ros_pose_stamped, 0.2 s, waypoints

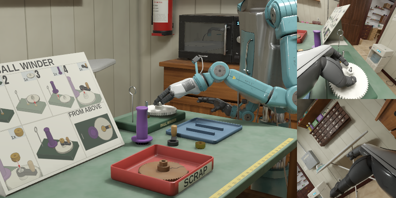R 220 -386 745, 89 46 5, 42 -86 29, 96, tips 15 -12 123, 21 106 124, 4 106 125. L 499 279 920, 63 -47 -61, -62 -78 -3, 24, tips 15 -20 124, 15 -73 126, 6 -44 74. Base. Camera 612 1784 1270, -4 -97 -22, -100 5 0
right_pose: {position: {x: 0.2203, y: -0.3860, z: 0.7449}, orientation: {x: -0.638, y: -0.258, z: -0.722, w: 0.066}}
right_gripper: {position: 0.0960}
right_thumb: {thumb_x: 0.0150, thumb_y: -0.0120, thumb_z: 0.1231}
right_index: {index_x: 0.0212, index_y: 0.1056, index_z: 0.1243}
right_middle: {middle_x: 0.0040, middle_y: 0.1063, middle_z: 0.1253}
left_pose: {position: {x: 0.4995, y: 0.2786, z: 0.9202}, orientation: {x: 0.847, y: -0.301, z: 0.419, w: 0.131}}
left_gripper: {position: 0.0237}
left_thumb: {thumb_x: 0.0152, thumb_y: -0.0198, thumb_z: 0.1242}
left_index: {index_x: 0.0155, index_y: -0.0735, index_z: 0.1255}
left_middle: {middle_x: 0.0064, middle_y: -0.0436, middle_z: 0.0736}
base: {forward: 0.0000, left: 0.0000, turn_left: 0.000}

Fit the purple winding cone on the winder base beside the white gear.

left_pose: {position: {x: 0.4994, y: 0.2786, z: 0.9467}, orientation: {x: 0.846, y: -0.301, z: 0.419, w: 0.131}}
left_gripper: {position: 0.0238}
left_index: {index_x: 0.0155, index_y: -0.0729, index_z: 0.1255}
left_middle: {middle_x: 0.0064, middle_y: -0.0436, middle_z: 0.0741}
base: {forward: -0.0001, left: -0.0001, turn_left: 0.000}
